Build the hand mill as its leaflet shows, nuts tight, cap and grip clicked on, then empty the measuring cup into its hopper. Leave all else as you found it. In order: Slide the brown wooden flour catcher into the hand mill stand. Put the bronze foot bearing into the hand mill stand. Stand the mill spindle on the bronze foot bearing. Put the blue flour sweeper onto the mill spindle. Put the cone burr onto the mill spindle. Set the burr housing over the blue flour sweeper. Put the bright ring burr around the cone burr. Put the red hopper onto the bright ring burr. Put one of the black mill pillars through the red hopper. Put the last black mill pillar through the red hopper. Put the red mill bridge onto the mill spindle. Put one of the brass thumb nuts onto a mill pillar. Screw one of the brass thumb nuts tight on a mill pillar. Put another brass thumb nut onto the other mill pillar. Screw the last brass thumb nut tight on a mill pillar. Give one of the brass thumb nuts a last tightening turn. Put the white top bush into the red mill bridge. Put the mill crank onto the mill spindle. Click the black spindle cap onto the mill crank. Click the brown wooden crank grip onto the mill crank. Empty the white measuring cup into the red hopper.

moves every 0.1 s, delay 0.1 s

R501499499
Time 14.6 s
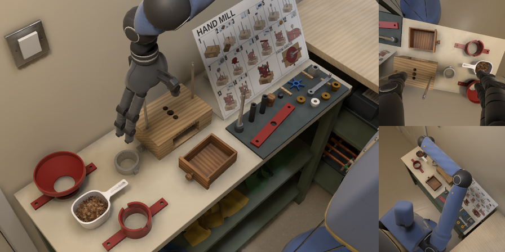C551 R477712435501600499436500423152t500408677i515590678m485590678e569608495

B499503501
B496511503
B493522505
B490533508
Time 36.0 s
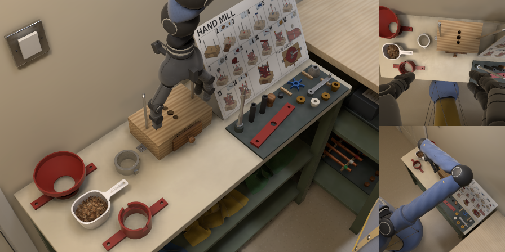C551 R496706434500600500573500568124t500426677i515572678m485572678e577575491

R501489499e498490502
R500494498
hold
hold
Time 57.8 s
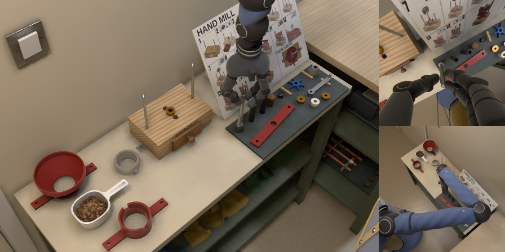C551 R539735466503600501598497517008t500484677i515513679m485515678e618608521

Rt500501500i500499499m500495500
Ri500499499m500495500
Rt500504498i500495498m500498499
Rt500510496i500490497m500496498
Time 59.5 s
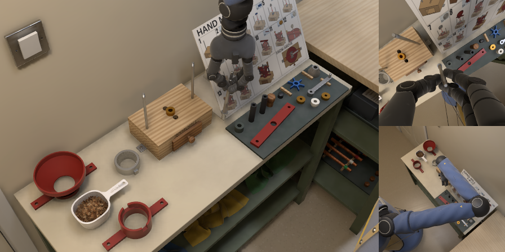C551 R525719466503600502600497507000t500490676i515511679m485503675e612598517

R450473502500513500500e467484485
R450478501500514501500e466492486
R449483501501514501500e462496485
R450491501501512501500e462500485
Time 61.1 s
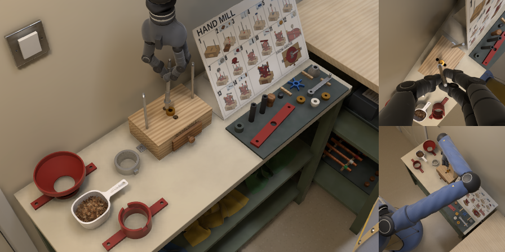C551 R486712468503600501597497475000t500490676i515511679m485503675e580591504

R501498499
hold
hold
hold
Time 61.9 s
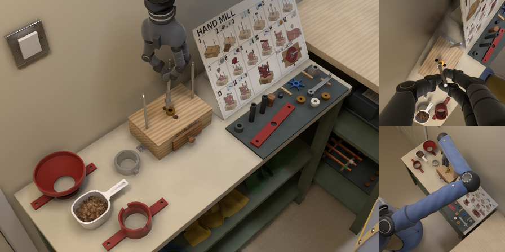C551 R486712469505600500594495467000t500490676i515511679m485503675e579591503

R498499499501517496500
R499500500501515496500
R500502500501510498500
R500503499500505499500
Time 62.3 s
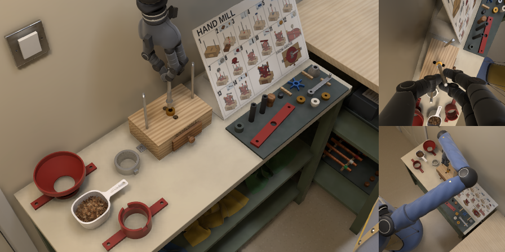C551 R485713469511599500584490446000t500490676i515511679m485503675e574588500

R500502499
hold
R500498498
hold
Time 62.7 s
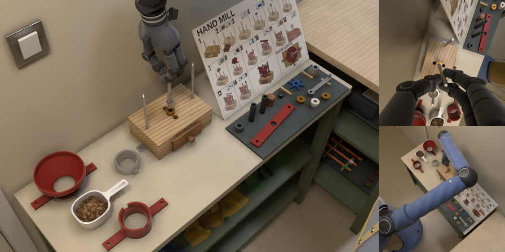C551 R485714469512599499582490444000t500490676i515511679m485503675e573590500

hold
hold
hold
R501500496
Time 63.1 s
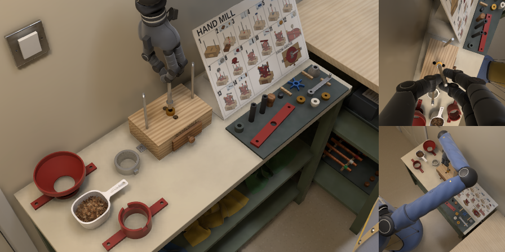C551 R485714469512599499582490444000t500490676i515511679m485503675e573590500

R501501494i500482492
hold
R500499498
hold
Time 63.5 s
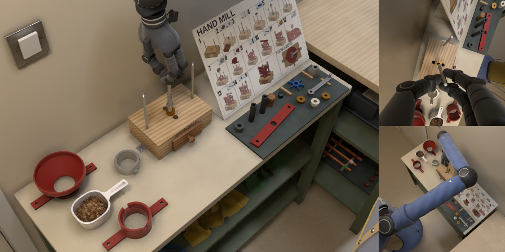C551 R485715468512599499582490444000t500490676i515511679m485503675e573590500

hold
hold
R501499498
R501500498
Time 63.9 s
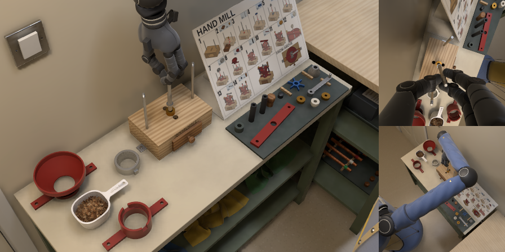C551 R485715468512599499582490444000t500490676i515511679m485503675e573590500

hold
R500500499
R500500499
R500500498
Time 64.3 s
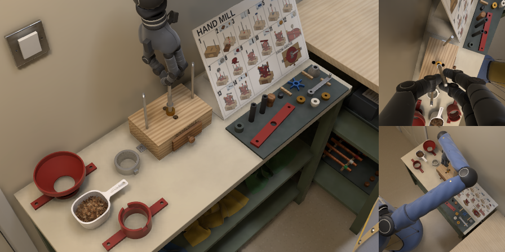C551 R485716468512599499582490444000t500490676i515511679m485503675e573591500

R500500498
R501500498
R501500499
R500501499
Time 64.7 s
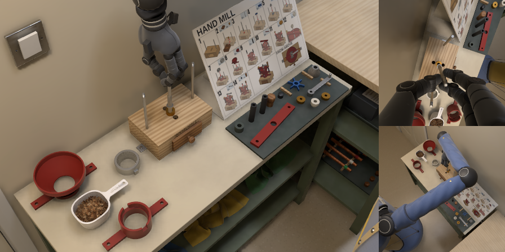C551 R485716468512599499582490444000t500490676i515511679m485503675e572591500

R500503499
R501498499
Rt500510496i500482492
hold
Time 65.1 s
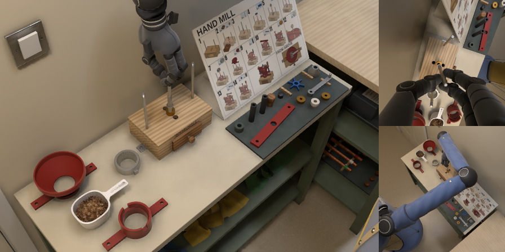C551 R485716468512599499582490444000t500490676i515511679m485503675e572591500

hold
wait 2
R500493498
R500489498
R500490498
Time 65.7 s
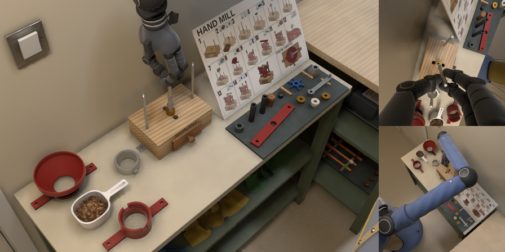C551 R485716468512599499582490444000t500489676i515511679m485503675e573591500

hold
hold
hold
hold
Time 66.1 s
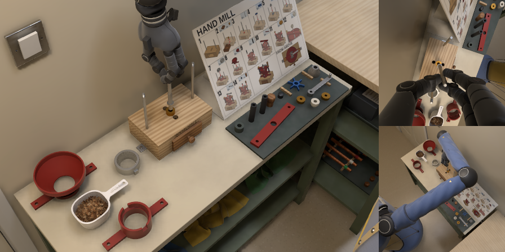C551 R485714468512599499582490444000t500489676i515511679m485503675e573590500

hold
hold
R500501500
R499503502
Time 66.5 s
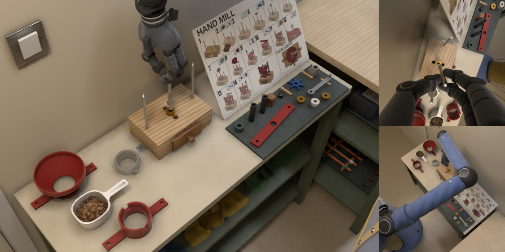C551 R485714468512599499582490444000t500489676i515511679m485503675e573590500

R499502502
hold
hold
hold
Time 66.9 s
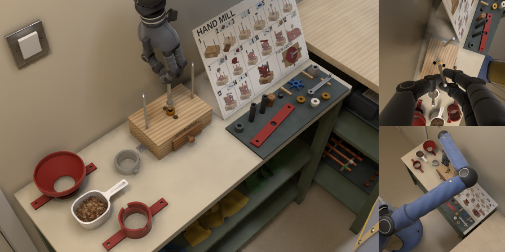C551 R485715469512599499582490444000t500489676i515511679m485503675e573591500

R500499498
Ri500481491
R500500498
R500500498
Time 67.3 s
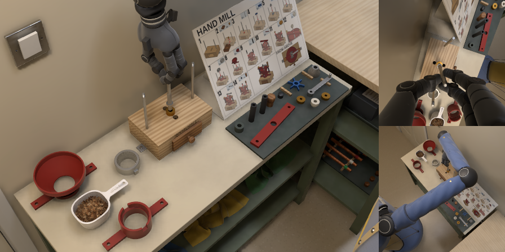C551 R485715469512599499582490444000t500489676i515511679m485503675e573591500

R500500498
R500500499
R501500499
R501500498
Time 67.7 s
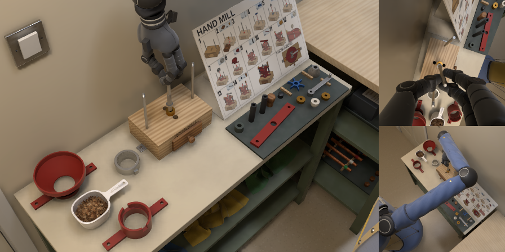C551 R485716469512599499582490444000t500489676i515511679m485503675e572591500

R500500498
hold
R500501499
R501502499
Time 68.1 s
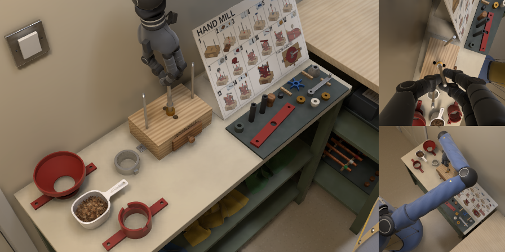C551 R485717469512599499582490444000t500489676i515511679m485503675e572592500

R501503499
R500503499
R500504498
R500504498
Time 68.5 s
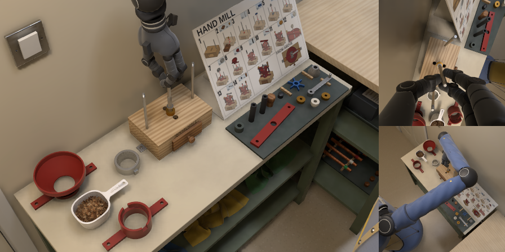C551 R485719469512599499582490444000t500489676i515511679m485503675e572593500

R501504498
R501503499
R501502499
R500501499
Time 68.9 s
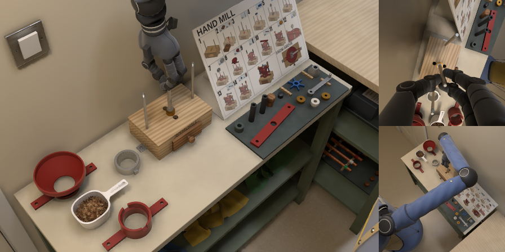C551 R485721469512599499582490444000t500489676i515511679m485503675e571595501

R500501498
hold
R501500498
hold
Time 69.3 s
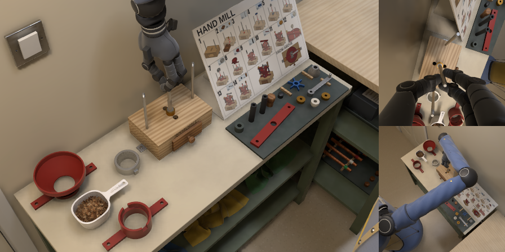C551 R485722469512599499582490444000t500489676i515511679m485503675e571595501

R500498499
hold
hold
hold
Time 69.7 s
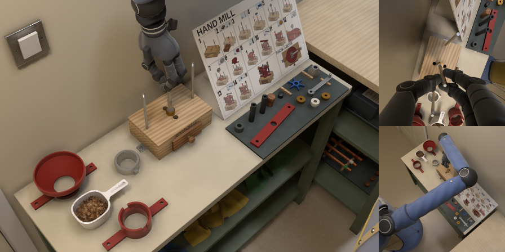C551 R485722469512599499582490444000t500489676i515511679m485503675e571595501

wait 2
Rt500508496i500484492m500498499
Rt500504499i500493497m500499500
Rt500499500i500501500m500501500
Rt500498500i500502500m500502500
Rt500497500i500503500m500503500
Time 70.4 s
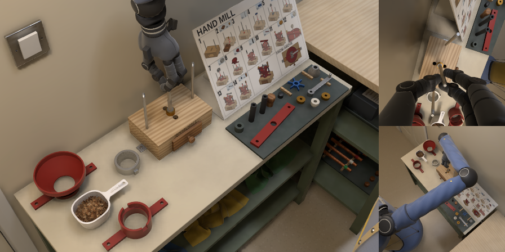C551 R485722469512599499582490444000t500488676i515513679m485503675e571595501

Rt500496500i500503500m500505500
Rt500489500i500510499m500513502
Rm500515502
Ri500506499m500512502
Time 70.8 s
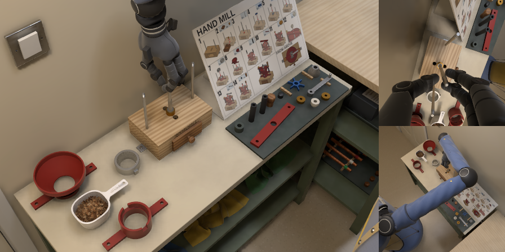C551 R485722469512599499582490444013t500480676i515519679m485512676e571595501

Rm500507502
Rm500504501
hold
hold
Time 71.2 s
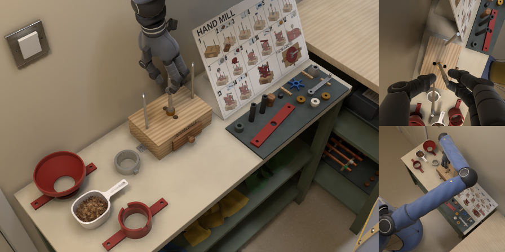C551 R485722469512599499582490444024t500476676i515523678m485522678e571595501

hold
R501487499t500498500i500502500m500502500
R503474501500501500500t500497500i500503500m500503500
R510461507501504501500
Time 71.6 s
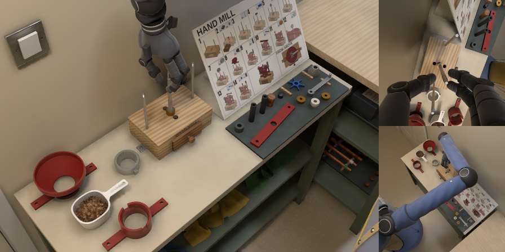C551 R485719469512599499582490444026t500475676i515524678m485523678e572594501

R519456515502509502500
R532460522503516504500e547484516
R542470526504521505500e556487519
R549488525505524505500e557487516
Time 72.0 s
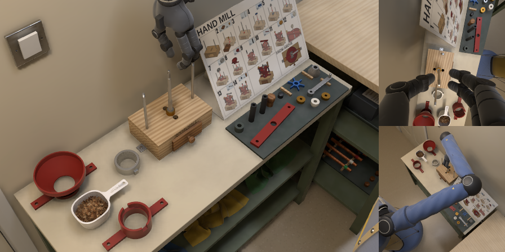C551 R495702477507600501571496430030t500473676i515525678m485525678e586586505

R551506521505523504500e553497516
R551520517505521503500e547512518
R550528515505519502500e542520518
R548533513505517502500e537523516
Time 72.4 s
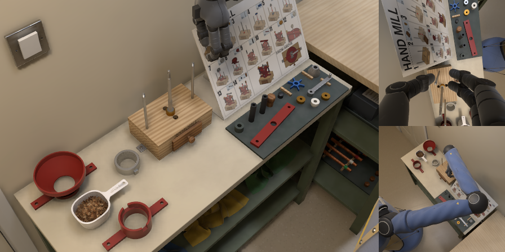C551 R517707486502600507545506411030t500473676i515526678m485525678e610585512

R546534512505515502500
R543533511504513501500
R541532510504512501500
R541534511504512501500e531532511
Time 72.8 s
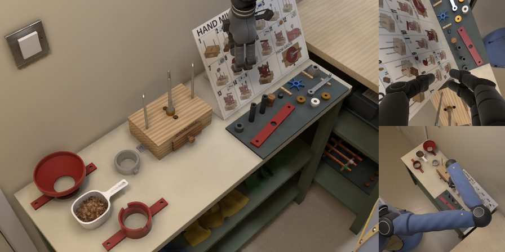C551 R536722492501599513524513404030t500473676i515526678m485525678e626595518

R543535512504512500500
R544537513504512500500
R544536513504511501500
R545536513504511500500e536526505
